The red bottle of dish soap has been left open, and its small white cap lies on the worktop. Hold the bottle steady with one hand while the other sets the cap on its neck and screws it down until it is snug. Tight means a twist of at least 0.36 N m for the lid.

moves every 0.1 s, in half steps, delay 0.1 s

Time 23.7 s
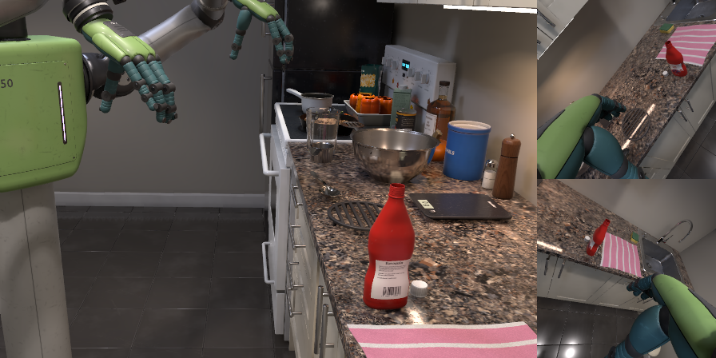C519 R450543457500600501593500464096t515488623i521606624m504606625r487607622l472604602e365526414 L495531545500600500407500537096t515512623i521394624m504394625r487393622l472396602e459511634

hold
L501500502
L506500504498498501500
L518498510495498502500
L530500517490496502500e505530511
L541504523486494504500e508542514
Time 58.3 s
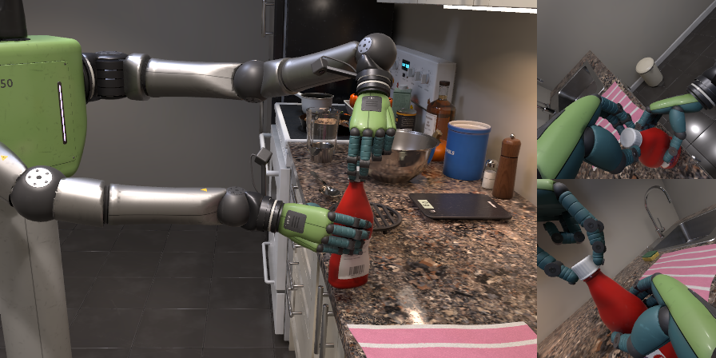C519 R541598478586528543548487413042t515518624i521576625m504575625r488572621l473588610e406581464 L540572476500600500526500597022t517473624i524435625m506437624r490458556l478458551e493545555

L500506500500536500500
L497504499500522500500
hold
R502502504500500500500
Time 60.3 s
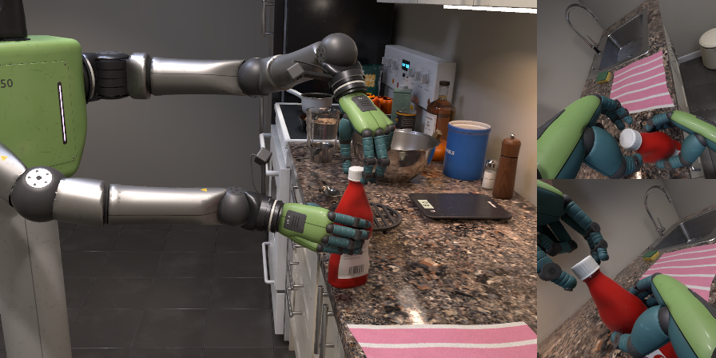C519 R541598479586528543548487413042t515518624i521576625m504575625r488572621l473588610e406582464 L540572476500600500446500584045t515484624i524423625m506424625r490460565l478460558e495545572

L499500498500408500500e497480464
L500500500500406500500l500500501e496478447
L500500500500404500500l500501501e491482432
L499500498500406500500e486486421
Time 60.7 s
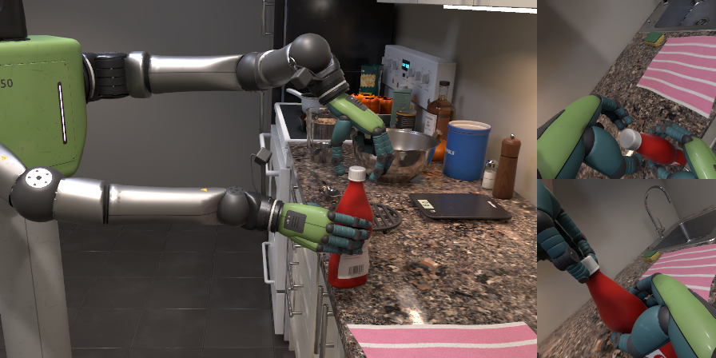C519 R541598479586528543548487413042t515518624i521576625m504575625r488572621l473588610e406582464 L540572476500600500404500530045t515484624i523423625m506424625r490460566l479460559e495542565

L497500499500408500500e482488412
L497500499500408500500e475490406
L497500499501406502500e466490397
L497502499501408502500e455490391
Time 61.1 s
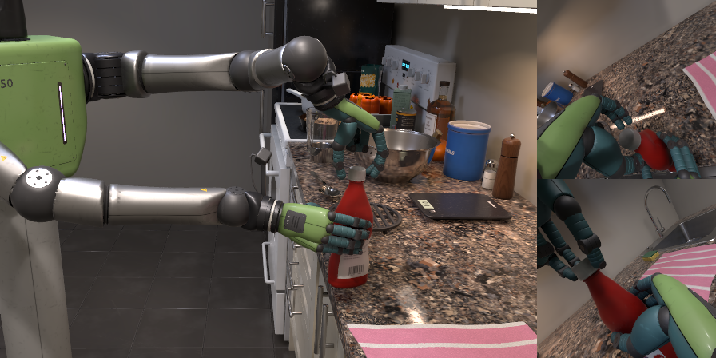C519 R541598479586528543548487413042t515518624i521576625m504575625r488572621l473588610e406582464 L540572476501600499408500461045t515484624i523423625m506424625r490460566l479461560e491539548

L496502500503420501500
L497502499503440501500
L498500501500464500500
hold
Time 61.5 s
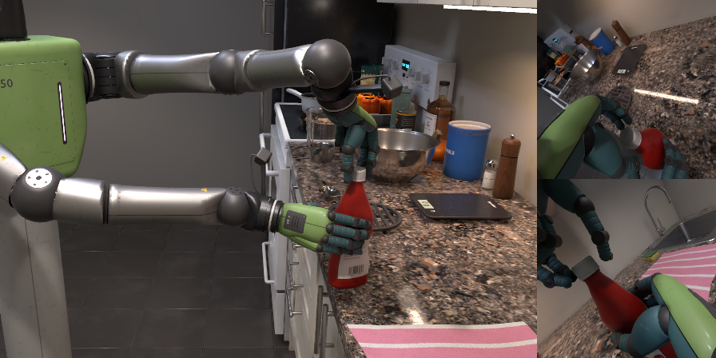C519 R541598479586528543548487413042t515518624i521576625m504575625r488572621l473588610e406582464 L540572476500600500445500417045t515484624i523423625m506424625r490460566l479461560e481537526

hold
hold
hold
hold
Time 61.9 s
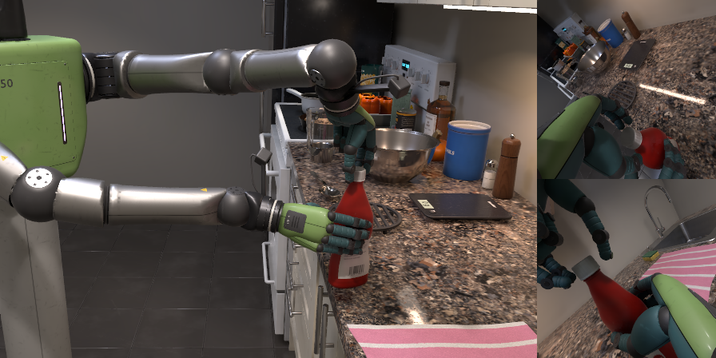C519 R541598479586528543548487413042t515518624i521576625m504575625r488572621l473588610e406582464 L540572476500600500449500414045t515484624i523423625m506424625r490460566l479461560e480537524

L502498499t500495500i500504500m501503500
L504496498m501504500
L504498500t500495500i500504500
L504504500t500496500i500504500m500504500
